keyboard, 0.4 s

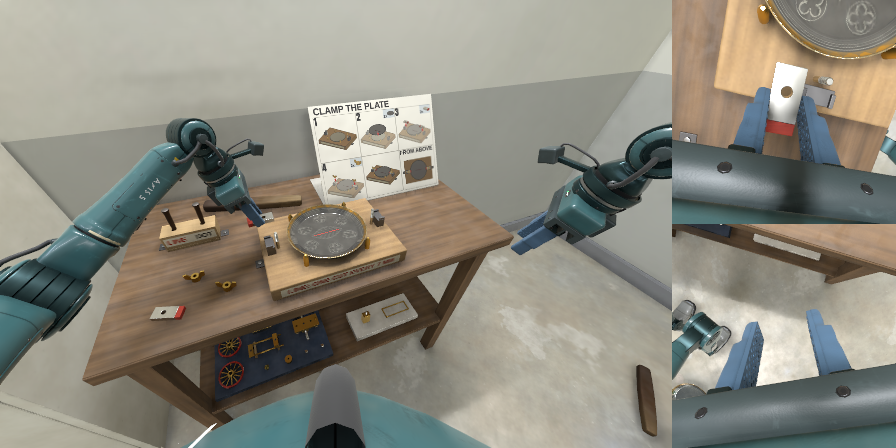R 347 324 329, -24 94 23, 65 -1 76, 40. L -182 365 446, 32 94 12, 38 -1 -92, 25. Base. Head 0 41. Camera 481, 0 66 76, 100 0 0

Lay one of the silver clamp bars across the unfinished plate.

L> d106 w20 e1 x25
